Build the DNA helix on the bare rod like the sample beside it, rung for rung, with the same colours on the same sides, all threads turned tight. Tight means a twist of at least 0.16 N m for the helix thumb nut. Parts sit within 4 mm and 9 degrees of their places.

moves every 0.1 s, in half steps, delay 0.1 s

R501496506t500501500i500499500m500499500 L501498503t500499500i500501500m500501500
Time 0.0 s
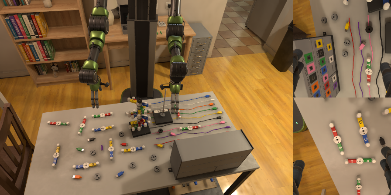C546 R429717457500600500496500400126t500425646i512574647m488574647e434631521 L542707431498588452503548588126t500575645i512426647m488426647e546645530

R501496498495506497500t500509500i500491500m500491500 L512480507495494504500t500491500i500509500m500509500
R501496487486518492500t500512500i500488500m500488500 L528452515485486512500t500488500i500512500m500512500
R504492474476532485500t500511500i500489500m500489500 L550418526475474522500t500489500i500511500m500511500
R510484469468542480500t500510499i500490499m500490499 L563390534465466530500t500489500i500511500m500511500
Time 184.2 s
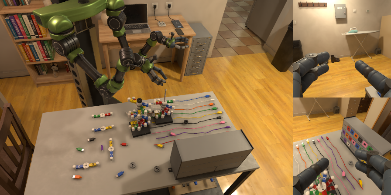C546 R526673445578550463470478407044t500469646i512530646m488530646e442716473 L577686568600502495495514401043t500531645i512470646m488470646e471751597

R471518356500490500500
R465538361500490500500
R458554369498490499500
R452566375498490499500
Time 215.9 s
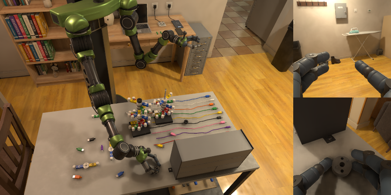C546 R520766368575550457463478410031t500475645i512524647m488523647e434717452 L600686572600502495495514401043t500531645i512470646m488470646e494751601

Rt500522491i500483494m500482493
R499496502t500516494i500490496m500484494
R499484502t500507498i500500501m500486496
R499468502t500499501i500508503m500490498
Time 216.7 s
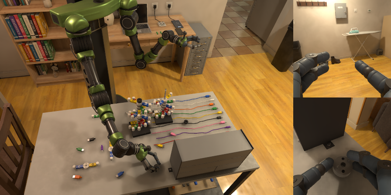C546 R520755368574550456461478410026t500477645i512518645m488523647e433721455 L600686572600502495495514401043t500531645i512470646m488470646e494751601

R497350531500508500500t500503499
R498348541498508499500t500505499
R501350552498508499500i500499500
R504354563499508497500t500506498m500493498
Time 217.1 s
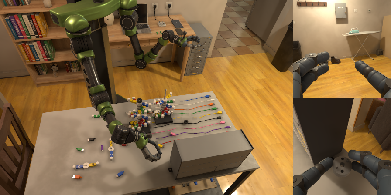C546 R520730373572550452457478412027t500477645i512519646m488522647e434724458 L600686572600502495495514401043t500531645i512470646m488470646e494751601

R507364577501510498500i500498499m500492498
R508372590500510500500t500506498
R509384604500510500500
R510396618500510500500i500499500m500491498
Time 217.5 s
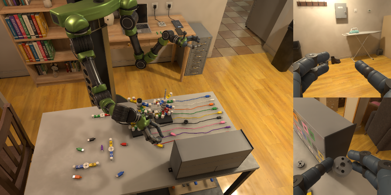C546 R521707386569550448452478415025t500477645i512517645m488522647e438725461 L600686572600502495495514401043t500531645i512470646m488470646e494751601

R508416632500512500500t500506498m500490497
R508432641500512500500i500499500
R505452649500510500500t500506499
R503466652501510498500
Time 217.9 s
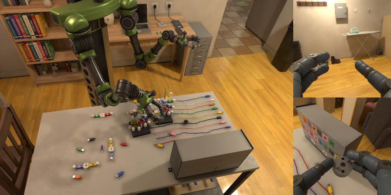C546 R522692409565550443446478419025t500478645i512516645m488522647e443728470 L600686572600502495495514401043t500531645i512470646m488470646e494751601

R501482655500510500500
R498492656500510500500t500505499i500501500m500492498
R495504657500508500500t500504499m500493498
R494512656501508498500t500502500i500503501m500494499
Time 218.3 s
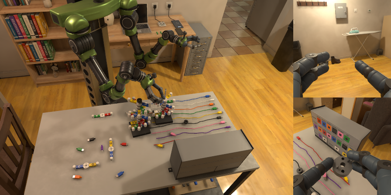C546 R522689436562550439441478422025t500477645i512516645m488522647e447734484 L600686572600502495495514401043t500531645i512470646m488470646e494751601

R492518655500508500500
R489520648500508500500
R490520628t500502499m500495498
R492516598500504500500i500502500
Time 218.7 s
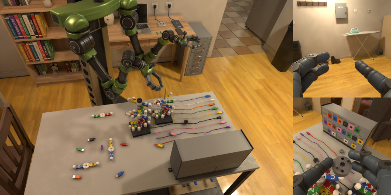C546 R521692462559549436437478425027t500476646i512519646m488522647e446741501 L600686572600502495495514401043t500531645i512470646m488470646e494751601

R493510557t500502499m500496499
R496504526t500503499i500501500m500495499
Rt500504499i500499500
Rt500505499i500498500m500494499
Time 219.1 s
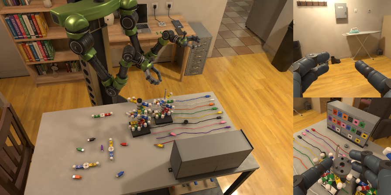C546 R520694472558549435436478426028t500476645i512520646m488522647e445742506 L600686572600502495495514401043t500531645i512470646m488470646e494751601

hold
Rm500493498
Rt500503499m500493498
R497500498i500501500m500494498
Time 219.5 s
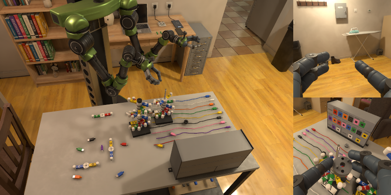C546 R520694472558550435436478426026t500477645i512518646m488522647e445742505 L600686572600502495495514401043t500531645i512470646m488470646e494751601

hold
hold
hold
R519500484
R543502465500498500500
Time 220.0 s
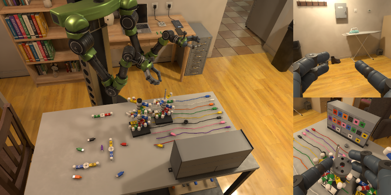C546 R520694472558550435436478426027t500476645i512519646m488522647e445742505 L600686572600502495495514401043t500531645i512470646m488470646e494751601

R558502451
R559502449501496498500
R546502463t500504499i500499500
R529500476501496498500
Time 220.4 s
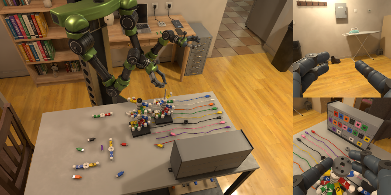C546 R530695464559550436437478425027t500476645i512519646m488522647e449739501 L600686572600502495495514401043t500531645i512470646m488470646e494751601

R512504488
R503506495
R498510499
R497510501t500503499i500501500
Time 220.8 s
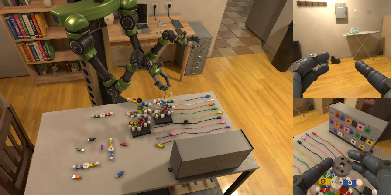C546 R533696462560550437438479424027t500476645i512518646m488522647e449739500 L600686572600502495495514401043t500531645i512470646m488470646e494751601

R497510501
R497508501
R497506501
R497504501t500504499i500499500
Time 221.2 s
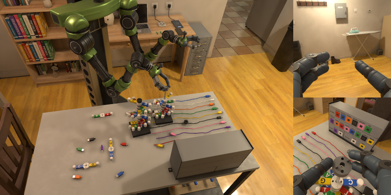C546 R533698462560550437438479424027t500476645i512519646m488522647e448740501 L600686572600502495495514401043t500531645i512470646m488470646e494751601

R497502501t500505499m500494499
hold
hold
Rt500503499m500493498
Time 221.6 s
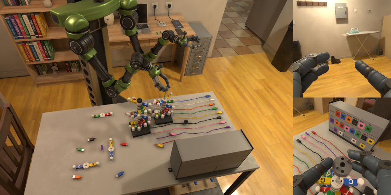C546 R533698462560550437438479424026t500477645i512518646m488522647e447740501 L600686572600502495495514401043t500531645i512470646m488470646e494751601

Ri500501500
R497502501t500502500m500494498
R497522501
R497544501
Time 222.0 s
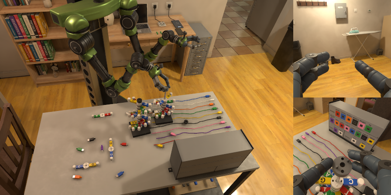C546 R533699462560550437438479424027t500476645i512519646m488522647e446741501 L600686572600502495495514401043t500531645i512470646m488470646e494751601

R498572499t500504499m500495499
R497584498
R496576500
R497556501
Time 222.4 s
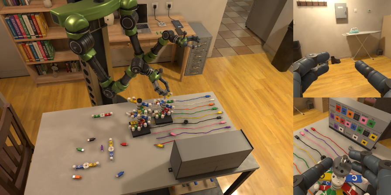C546 R533711462560550437438479424027t500476645i512519646m488522647e437746505 L600686572600502495495514401043t500531645i512470646m488470646e494751601

R497536501
R498524499
R497518501
R497516501
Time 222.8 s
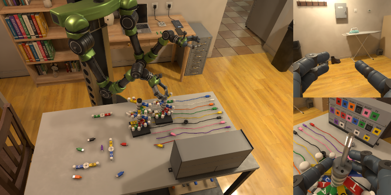C546 R533718462560550437438479424027t500476645i512519646m488522647e433748506 L600686572600502495495514401043t500531645i512470646m488470646e494751601

hold
hold
hold
Rt500501500m500497499
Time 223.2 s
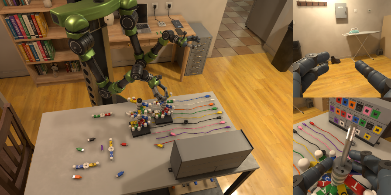C546 R533719462560550437438479424028t500476646i512519646m488523647e432748507 L600686572600502495495514401043t500531645i512470646m488470646e494751601

R498498499t500500501m500499500
Rt500498500i500502500m500502500
Rt500497500i500503500m500503500
Rt500496499i500505500m500504500
R497498501t500494500i500507501m500505500
Rt500494500
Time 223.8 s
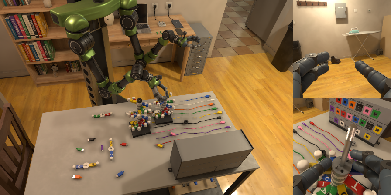C546 R533719462560550437438479424036t500472645i512524646m488526647e432748507 L600686572600502495495514401043t500531645i512470646m488470646e494751601

Rt500495500
Ri500502500
R497494501t500497500i500503500m500502499
R495476504
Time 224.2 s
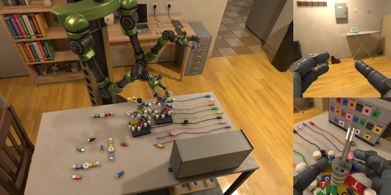C546 R533719462560550437438479424044t500468645i512528647m488529647e432748507 L600686572600502495495514401043t500531645i512470646m488470646e494751601

R488456512t500499500
R467444531t500502500
R449440549
R454416544
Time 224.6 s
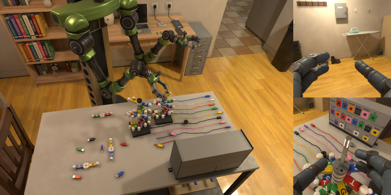C546 R529711466560550437438479424045t500468645i512530647m488530646e435747507 L600686572600502495495514401043t500531645i512470646m488470646e494751601

R472388527
R491378506
R498394499
R498432499
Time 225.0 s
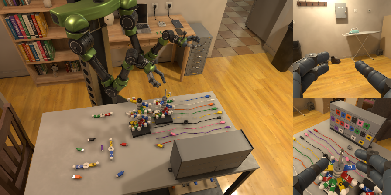C546 R526692470560550437438479424044t500468645i512530647m488530646e449740503 L600686572600502495495514401043t500531645i512470646m488470646e494751601

hold
hold
R497496501
R498498499
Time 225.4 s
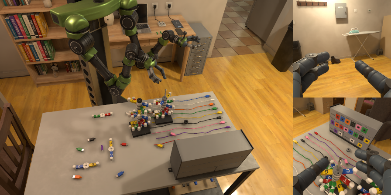C546 R526688470560550437438479424044t500469645i512530647m488530646e453737501 L600686572600502495495514401043t500531645i512470646m488470646e494751601

hold
B500499494
B501497483
B501495469
R495500497500500500500 B501493457
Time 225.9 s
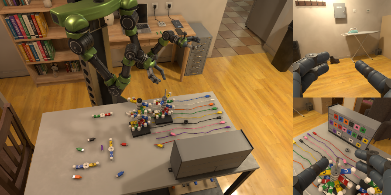C546 R523688466558550435436478426044t500469645i512530647m488530646e449737499 L599686566600502492492514401043t500531645i512470646m488470646e495751597

B501492446
R496498500 B502490436
B502489429
B502488423
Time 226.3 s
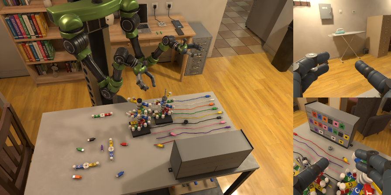C546 R501688448546550427425478438044t500469645i512530647m488530646e433737492 L594686534597502476476514404043t500531645i512470646m488470646e495751580

B502487420
B502487419
B501487421
B501488423
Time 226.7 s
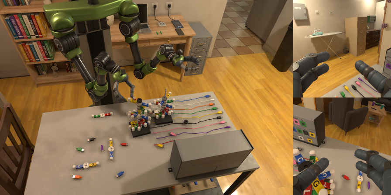C546 R467688428529550418413478456044t500469645i512530647m488530646e411737486 L577686491589502455455514412043t500531645i512470646m488470646e492751559

B502489429
B502491436
B501492446
B501493456
